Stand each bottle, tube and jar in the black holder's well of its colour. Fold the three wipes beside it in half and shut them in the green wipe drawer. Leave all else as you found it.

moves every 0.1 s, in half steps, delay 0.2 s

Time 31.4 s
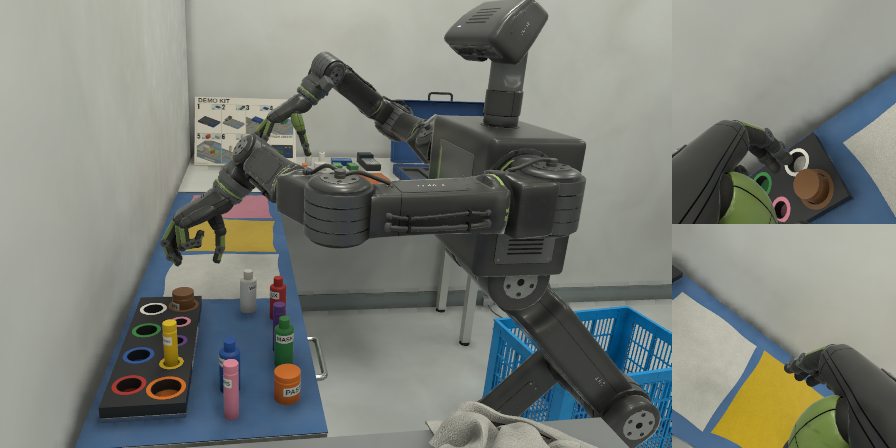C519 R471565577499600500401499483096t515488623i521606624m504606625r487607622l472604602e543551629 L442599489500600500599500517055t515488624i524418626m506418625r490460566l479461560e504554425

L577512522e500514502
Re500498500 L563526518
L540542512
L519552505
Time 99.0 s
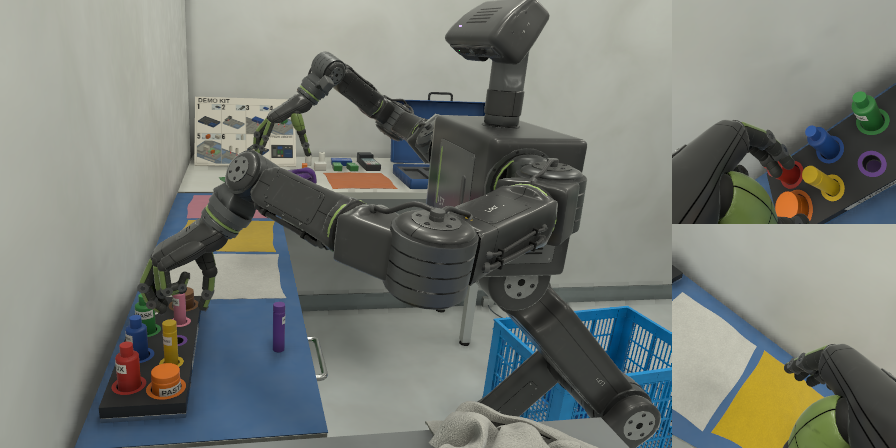C519 R471565577500600500401499483096t515488623i521606624m504606625r487607622l472604602e544551629 L449596436499600500599501517043t515483625i524424625m507424625r490460566l479461560e528554385

L574500552
L574498552
L572498551
L568502550
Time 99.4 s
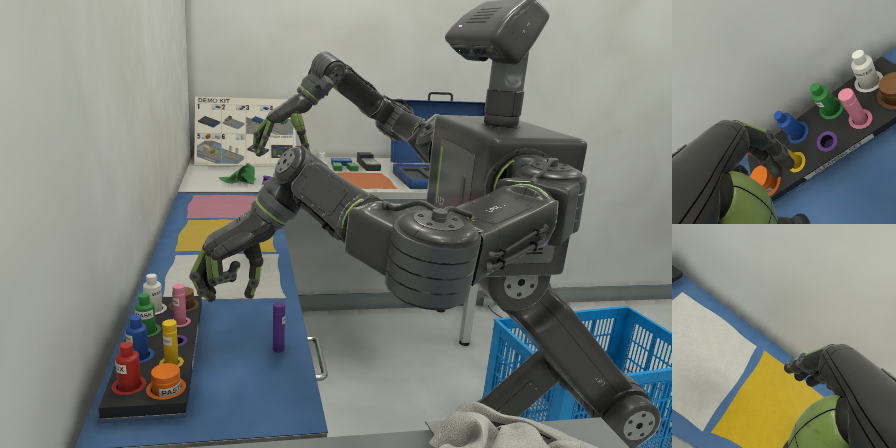C519 R471565577500600500401499483096t515488623i521606624m504606625r487607622l472604602e544551629 L464596448499600500599501517043t515483625i524424625m507424625r490460566l479461560e528554384

L561510544
L547524533
L530540520
L516548508
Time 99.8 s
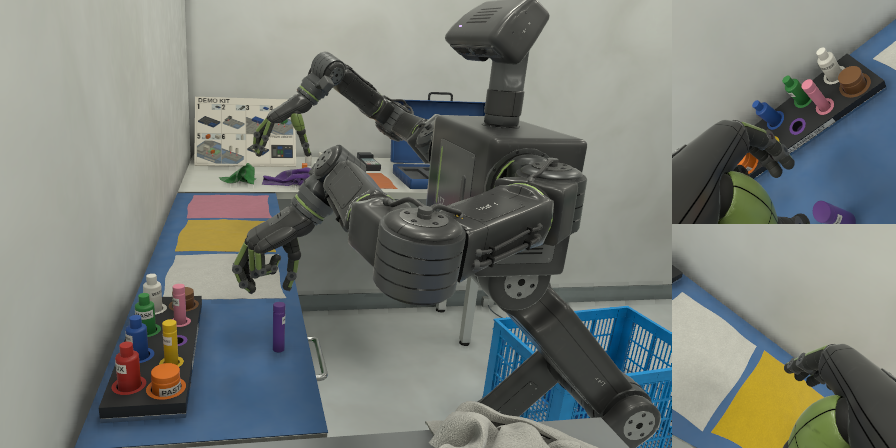C519 R471565577499600500401499483096t515488623i521606624m504606625r487607622l472604602e543551629 L478598458500600500599500517043t515483625i524424625m507424625r490460566l479461560e525554387

L506544501
L502538499
L500530498
L502520499
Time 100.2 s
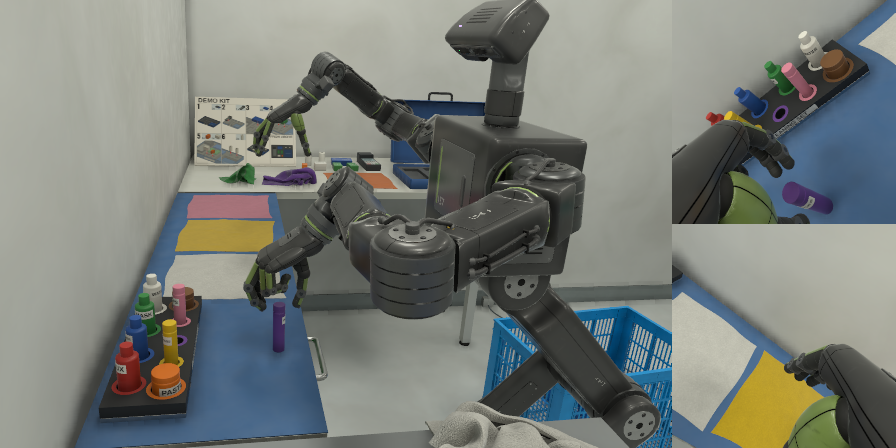C519 R471565577499600500401499483096t515488623i521606624m504606625r487607622l472604602e543551629 L481608460500600500599500517043t515483625i524424625m507424625r490460566l479461560e524559389

hold
L502500499
hold
hold
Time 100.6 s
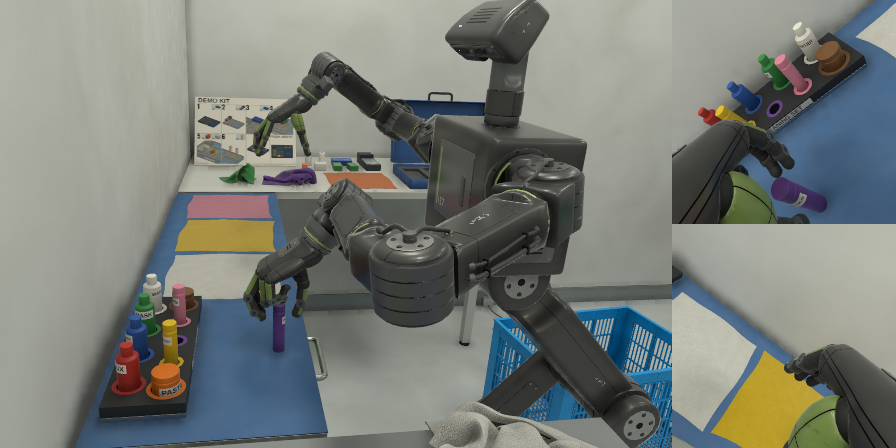C519 R471565577500600500401500483096t515488623i521606624m504606625r487607622l472604602e543551629 L481612460500600500599500517043t515483625i524424625m507424625r490460566l479461560e524562389

Lt500494500i500505500m500505500
hold
Lt500494500i500505500
Lt500494500i500505500m500505500
Li500505500
Lt500495499i500505500m500505500
